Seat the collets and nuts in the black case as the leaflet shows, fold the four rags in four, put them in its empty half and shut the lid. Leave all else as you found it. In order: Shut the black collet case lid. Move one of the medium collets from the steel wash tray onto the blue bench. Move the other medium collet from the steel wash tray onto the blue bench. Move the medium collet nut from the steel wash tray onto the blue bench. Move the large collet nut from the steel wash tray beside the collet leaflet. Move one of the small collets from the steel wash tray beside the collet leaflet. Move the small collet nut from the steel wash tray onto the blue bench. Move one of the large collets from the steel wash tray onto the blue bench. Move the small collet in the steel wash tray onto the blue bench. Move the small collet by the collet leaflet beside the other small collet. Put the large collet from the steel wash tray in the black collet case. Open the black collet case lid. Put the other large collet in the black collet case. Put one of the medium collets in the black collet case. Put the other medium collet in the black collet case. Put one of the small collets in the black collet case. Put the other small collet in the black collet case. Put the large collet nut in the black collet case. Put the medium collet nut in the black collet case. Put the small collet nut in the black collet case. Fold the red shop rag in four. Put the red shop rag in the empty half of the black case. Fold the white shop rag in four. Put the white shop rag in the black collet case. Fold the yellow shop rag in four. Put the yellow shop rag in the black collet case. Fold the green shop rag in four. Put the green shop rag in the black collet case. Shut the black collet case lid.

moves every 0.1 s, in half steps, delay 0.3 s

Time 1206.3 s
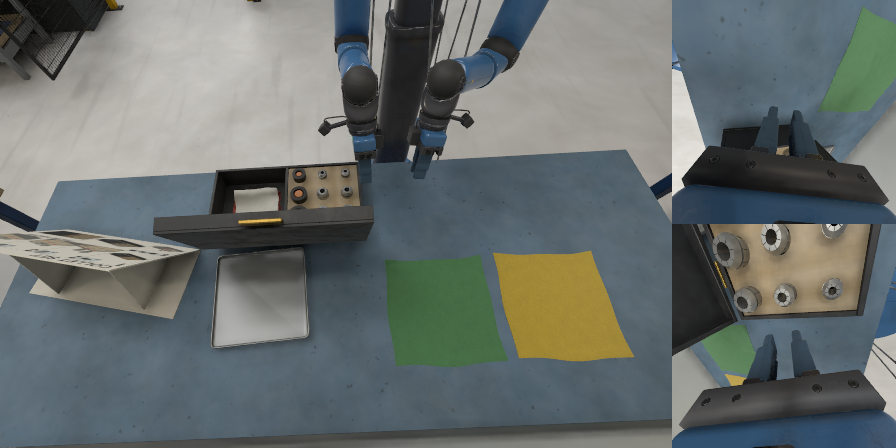C562 R519662366508594468495533594024e512632461 L553662368490594467505467406020e610632444

B509553500
B509549500
B508544500
B507538500
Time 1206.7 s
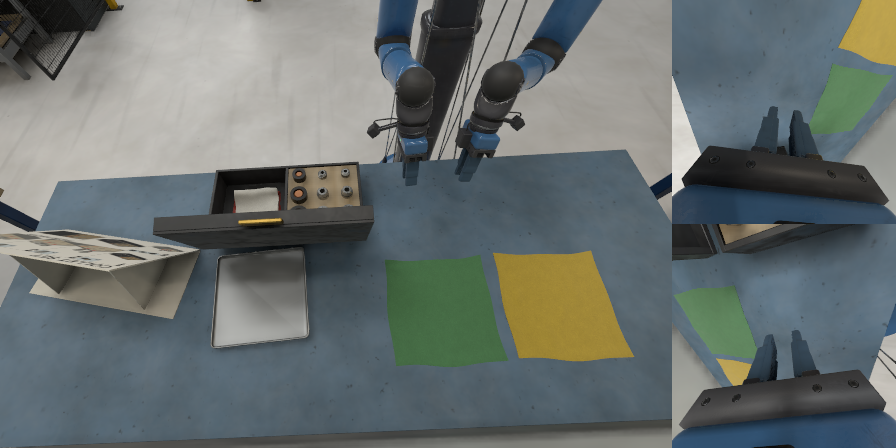C562 R546662364508594468495533594024e538632459 L579662366490594467505467406020e636632441

B506532500
B505527500
B503520500
B502513500
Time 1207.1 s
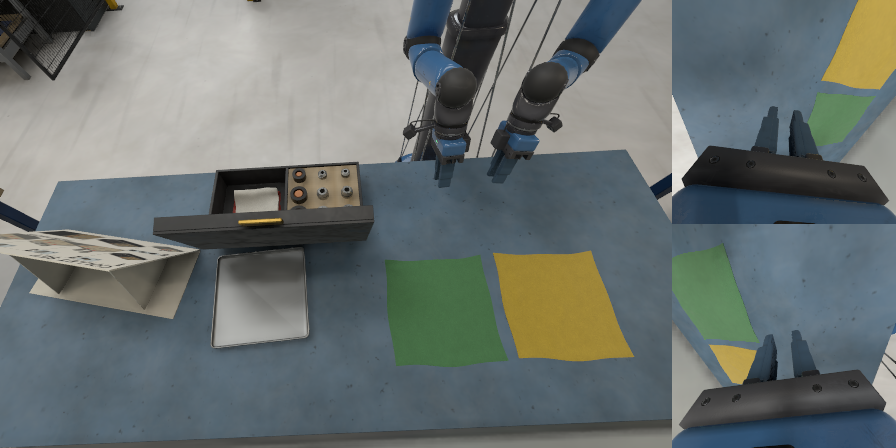C562 R564662362508594468495533594024e556632457 L597662364489594467505467406020e654632439

L496500502500500500500 B501507500
hold
hold
hold
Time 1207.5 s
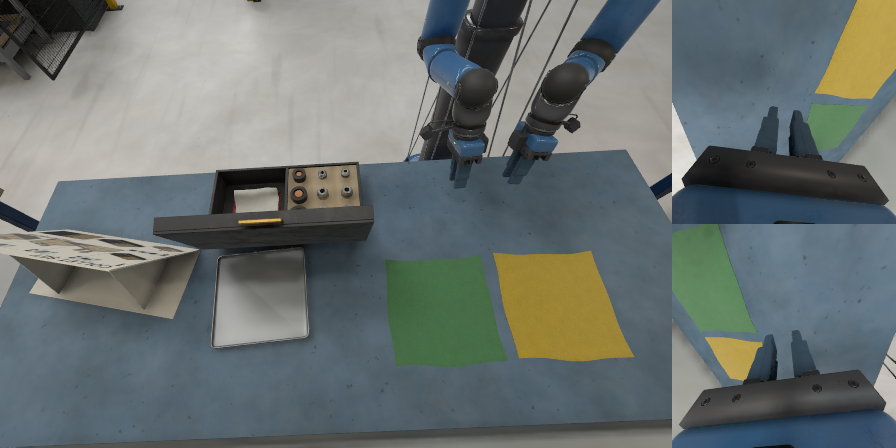C562 R570662362508594468495533594024e563632457 L604662364489594467505467406020e660632439

hold
hold
R504498498 L504500498
R509498487 L513498487
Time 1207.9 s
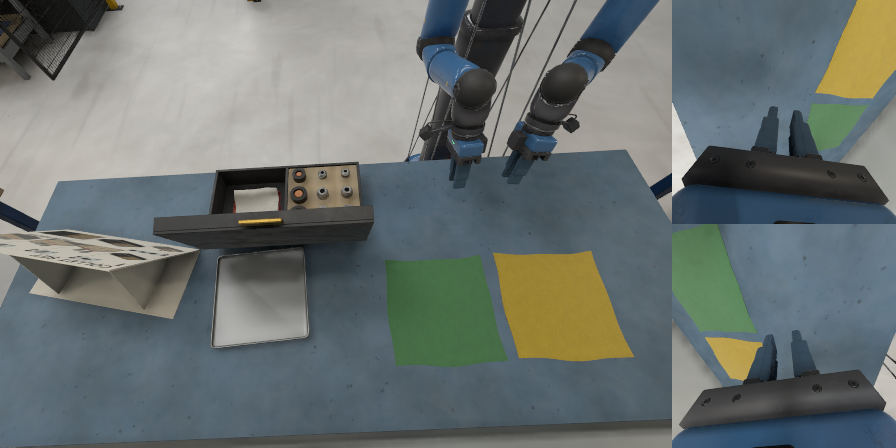C562 R569662362508594468495533594024e562632457 L603662364490594467505467406020e660632439

R514496471502500500503 L522496472502500498504
R524494458504502500500 L534494457504500496500
R530494446504502500505 L543494443504500496507
R537494435506502500500 L552492432504502496500
